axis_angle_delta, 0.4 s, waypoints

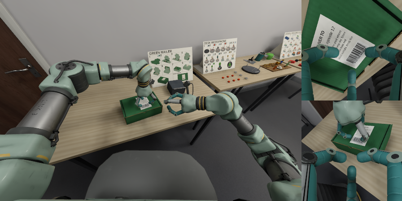R 466 -79 991, 40 80 -44, 41 -59 -69, 23, tips 0 -19 132, 17 9 132, -17 10 133. L 556 47 899, 3 1 -100, -11 -99 -2, 53, tips 0 35 136, 30 -17 135, -30 -17 136. Base. Head 1 45. Camera 108 -1 1376, 70 1 -71, 1 -100 0

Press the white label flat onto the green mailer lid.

right position: -0.1 0.0 0.1; rotation: -0.58 -0.81 -0.08 0.1; gripper: 2.3; thumb: 0.0 0.0 0.0; index: 0.0 0.0 0.0; middle: -0.1 0.0 0.0
left position: -2.8 6.9 6.5; thumb: 0.0 -0.1 0.0; index: 0.1 0.0 0.1; middle: 0.0 0.0 0.0
base: 0.0 0.0 0.0
head: -0.1 0.0
